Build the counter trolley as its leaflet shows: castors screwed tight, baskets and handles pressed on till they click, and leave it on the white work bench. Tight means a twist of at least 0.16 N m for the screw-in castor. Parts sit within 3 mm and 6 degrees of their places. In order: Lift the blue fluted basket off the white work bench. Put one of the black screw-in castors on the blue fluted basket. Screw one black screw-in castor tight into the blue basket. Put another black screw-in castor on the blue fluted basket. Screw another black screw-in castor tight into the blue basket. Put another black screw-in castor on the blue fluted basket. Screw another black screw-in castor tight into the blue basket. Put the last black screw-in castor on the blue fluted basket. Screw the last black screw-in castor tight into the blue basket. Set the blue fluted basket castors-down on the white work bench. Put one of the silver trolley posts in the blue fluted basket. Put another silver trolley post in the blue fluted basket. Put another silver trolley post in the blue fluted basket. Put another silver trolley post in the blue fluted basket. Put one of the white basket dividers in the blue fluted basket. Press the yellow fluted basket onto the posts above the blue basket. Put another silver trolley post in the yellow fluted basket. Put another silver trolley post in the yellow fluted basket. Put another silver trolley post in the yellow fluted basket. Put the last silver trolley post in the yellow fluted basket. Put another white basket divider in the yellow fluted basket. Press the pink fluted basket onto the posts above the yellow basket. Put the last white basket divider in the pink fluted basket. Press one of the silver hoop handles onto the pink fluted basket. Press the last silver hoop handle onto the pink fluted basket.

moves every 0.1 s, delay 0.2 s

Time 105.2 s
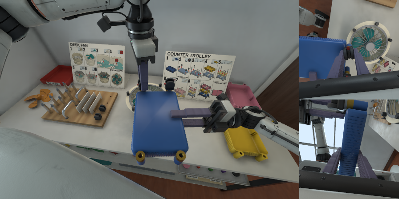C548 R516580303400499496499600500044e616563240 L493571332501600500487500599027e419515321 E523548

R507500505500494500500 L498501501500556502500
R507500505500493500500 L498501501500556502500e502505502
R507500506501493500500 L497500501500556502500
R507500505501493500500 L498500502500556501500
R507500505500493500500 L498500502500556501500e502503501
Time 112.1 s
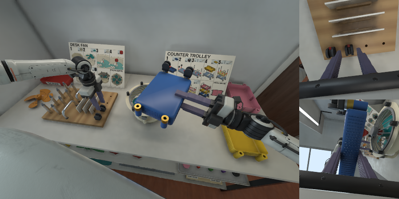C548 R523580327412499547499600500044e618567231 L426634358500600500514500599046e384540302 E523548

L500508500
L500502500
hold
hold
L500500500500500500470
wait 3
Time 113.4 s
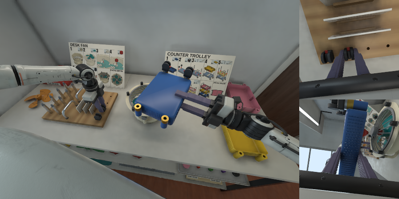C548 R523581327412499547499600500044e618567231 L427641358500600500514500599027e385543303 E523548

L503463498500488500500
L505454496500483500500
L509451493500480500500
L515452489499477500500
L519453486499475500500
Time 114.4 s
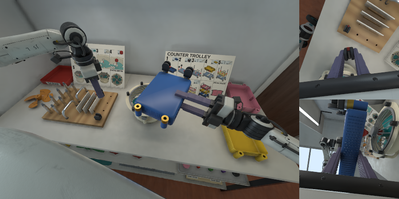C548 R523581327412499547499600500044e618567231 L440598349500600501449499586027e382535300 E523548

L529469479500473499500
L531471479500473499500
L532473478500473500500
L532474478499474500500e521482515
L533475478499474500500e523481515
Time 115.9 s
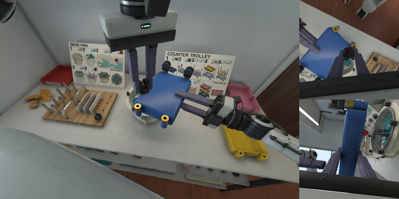C548 R523580327412499547499600500044e618567231 L496554310499600501412499453027e422504318 E523548

L530500479499484499500
L517509488499489499500
L507510496500494499500
hold
hold
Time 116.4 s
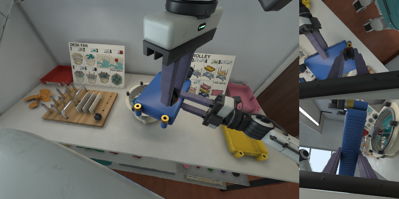C548 R523580327412499547499600500044e618567231 L512553299499600500430500429027e440496317 E523548

hold
L497504501
L495509501500501500500
L497512501
L499513500
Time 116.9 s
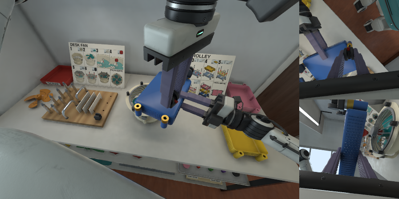C548 R523580327412499547499600501044e618567231 L512555299500600500430500428027e440496317 E523548

L500513499
L500513500
L500514500
L500514500
L500513500
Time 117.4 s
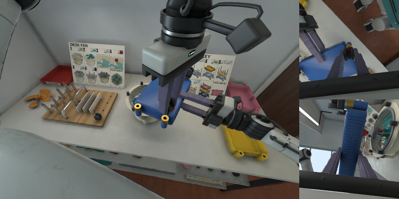C548 R523580327412499547499600500044e618567231 L511563299500600500430500429027e439499319 E523548

L500513500
L500511500
L500509500
L500507500
L500505500
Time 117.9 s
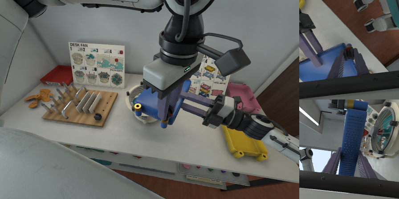C548 R523580327412499547499600500044e618567231 L511570299500600500430500429027e439502320 E523548

hold
L500502499500503500500
R496497500500497501500 L500502500499522500500
R493497502500495501500 L500502500499542501500
R492497502500494502500 L500502501499551501500e503509504
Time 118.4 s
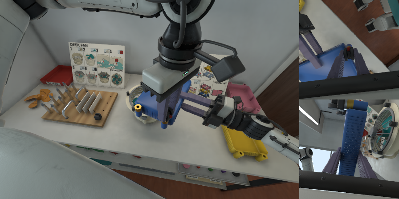C548 R523581327411499546500600501044e618567231 L511571299500600501425501434027e439503321 E523548

R492497501500494501500 L500502500499552501500
R492497501500494501500 L500502499499552501500
R492497501500493501500 L500502500499553501500
R492497501500494501500 L501502501499553501500
R492497501500494501500 L500502500499553501500
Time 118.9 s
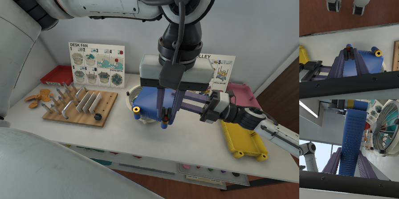C548 R519581328406499535500600501044e615566238 L511571299500600501403500523027e440509323 E523548

R492497500500494501500 L500502500499553501500
R491497500500494501500 L500502500499553501500
R491497500500494501500 L500502500499552501500
R492497500500494501500 L501502500499552501500
R492497500500494501500 L501502500499553501500e502507502
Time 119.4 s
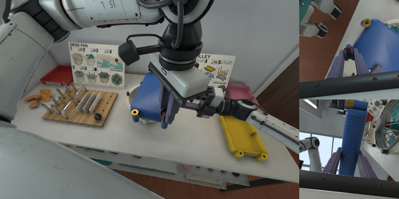C548 R516581329403499523499600501044e611565245 L511571299500600501466499594027e442516325 E523548

R491498500500494500500 L500502500499553501500e499499500
R491497500500494500500 L500502500499553501500
R492498500500494501500 L500502500499553501500e500504501
R492498500499495501500 L500502501499552501500e499497499
R492498500499495501500 L500502500499552501500
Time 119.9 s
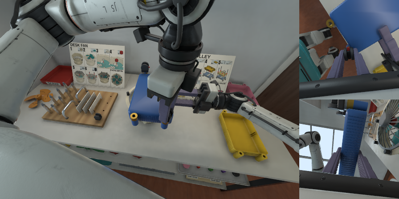C548 R512581329400499510499600502044e605565253 L511571299500600501561499579027e443519326 E523548

R491497499500494500500 L500502500499553501500e501507502
R492497499500494500500 L500502500499553501500e499499500
R492498499499495501500 L500501501499553501500e500497499
R492498499499494501500 L500500500499553501500e501501500
R492498499500494500500 L500499500499552500500e499497499
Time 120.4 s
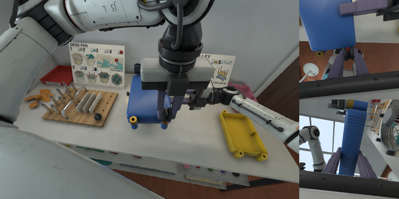C548 R508581329400499498499600501044e598564260 L511571299500600501600500492027e443518326 E523548

R492498499500495500500 L500499501499552500500
R492499499500495501500 L500499500499553501500e501503501
R492499499500494501500 L500499500500553501500e500496499
R493500499501494500500 L500498501500552500500
R493500498501495500500 L500498500499548500500e502505501
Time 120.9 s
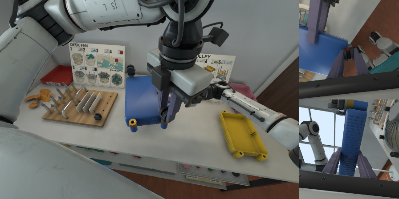C548 R504580328401498485498600500044e589563267 L511571299500600500547500412027e443518326 E523548

R496501498501497500500 L500499500500530500500
L500499500500511500500
hold
hold
L501499501500499500525
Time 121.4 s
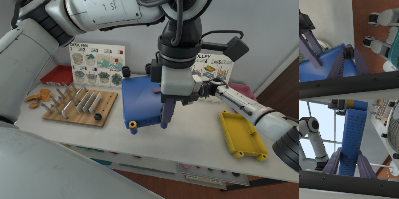C548 R502580328402499479499600500044e581562271 L511570299500600500491500400027e443519326 E523548

hold
hold
hold
R501499501499501501500 L500500499500496501500
R503499502499503501500 L499502499500476500500
R506499502500506501500 L500503500500455500500
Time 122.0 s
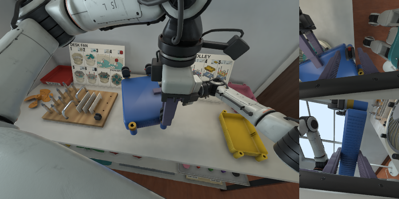C548 R502581327402500479499600501044e582562271 L511570299500600500492500400052e443519326 E523548

R507498501500507501500 L500502500500446500500
R508498501500507501500 L501501499500444500500e497486496
R508499501500506501500 L500500499500444500500
R507499501500506501500 L500499500500444500500
R507499501500507502500 L500500500500444500500
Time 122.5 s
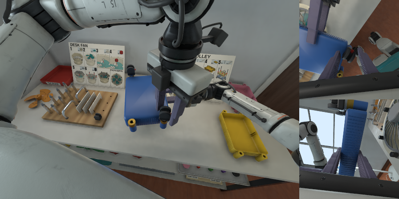C548 R505580329401500489500600501044e591563265 L511571299500600500565500424052e442515325 E523548

R508499500500507502500 L500500500501444499500e496486495
R508498499500506501500e515499488 L500500500501444499500
R507498500500506501500 L500499500500444500500
R507499500500506501500 L500500500500444500500
R507499500500506501500 L500500500500444499500e497487494
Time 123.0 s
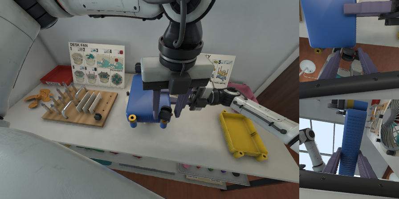C548 R509580329400499503499600500044e600563258 L511571299500600501598500521052e440507322 E523548

R507498499500506501500 L500500499500444499500
R507499498500506501500 L500499499500444500500e498484492
R508499499501507501500 L500500500500444500500
R508499499501507501500 L500500500500444500500
R507499499500506501500 L500500500500444500500e499483490
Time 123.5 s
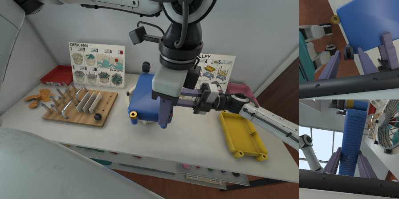C548 R513580329401499515499600500044e607564251 L511571299500600500528500596052e439500319 E523548

R506499498500506501500 L500500500501444500500
R507499498501506501500 L500499500501444500500
R507499498501506501500 L500499500501445499500
R507498498500507501500 L499500500500445499500e500483487
R507498497500507501500 L499500499500444500500
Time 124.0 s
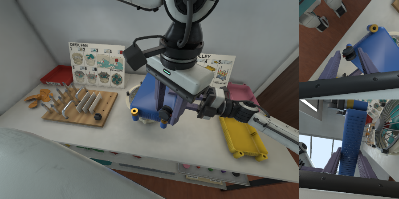C548 R517580329404499529499600501044e613565243 L511571299500600500429500570052e439491314 E523548

R507499497501506501500 L500500499500444500500
R507500497501506501500 L500500500500444500500
R507499498500506500500 L499500500501444500500e505481481
R506499497500506500500 L500499500501448500500
R503498497 L500499500500468500500
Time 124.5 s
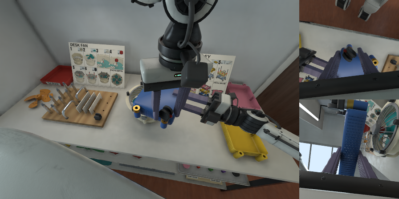C548 R521581327409498541499600501044e617567234 L511571299500600500404500471052e439482306 E523548

L500500500500489500500
R500499501501500501500
L500500500
hold
L500500500500500500464
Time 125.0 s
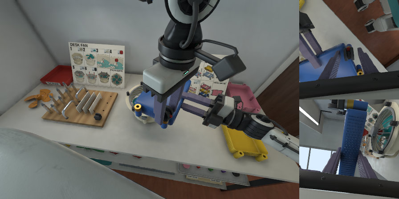C548 R523580327411499546499600501044e618567231 L511571299500600500430500428052e441477301 E523548

hold
hold
hold
hold
hold
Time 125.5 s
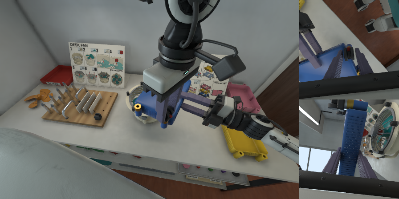C548 R523580327411499546499600501044e618567231 L511571299500600500430500428028e441477301 E523548

R499499500 L500500500500504500500
R497499501500497501500 L500500500500524500500
R494499502500494501500 L500500500500546500500
R493499503500494500500 L500500500499555500500
R493499502500494500500 L500500500499556500500e497517516
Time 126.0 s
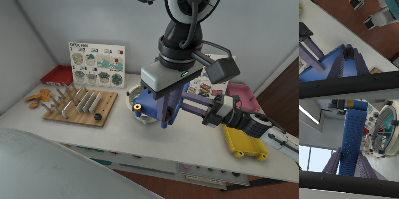C548 R522580327410499543499600501044e618567232 L511571299500600500414500449027e440478303 E523548

R493499502501494500500 L501500500500556500500
R493499502501494500500 L501500500500556500500
R492499502501494500500 L500501500499555501500
R492499501501494500500 L500501500499555501500e500516512
R492499501501494500500 L500500499499556501500
